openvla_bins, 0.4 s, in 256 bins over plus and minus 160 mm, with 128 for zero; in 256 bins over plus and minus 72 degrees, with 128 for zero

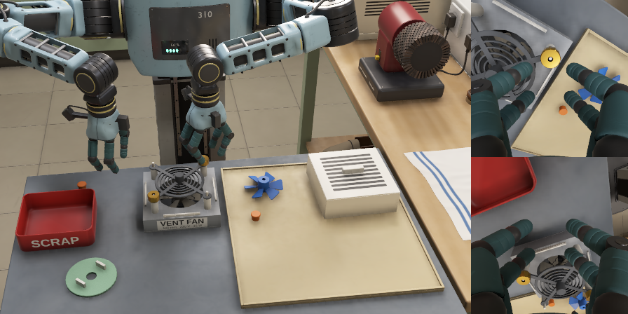R -275 5 1386, 1 76 64, 21 -63 75, 34, tips 19 -25 131, 19 25 131, -19 26 131, -19 -25 131. L -65 -14 1422, -1 79 61, 83 -33 45, 35, tips 18 25 131, 19 -26 131, -19 -26 131, -19 25 131. Base. Camera 977, 0 -79 -61

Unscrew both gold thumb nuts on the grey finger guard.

160 148 102 127 183 174 79 128 128 128 128 128 128 128 128 128 128 128 128 128 128 128 128 128 128 79 128 128 128 128 128 128 128 128 128 128 128 128 128 128 128
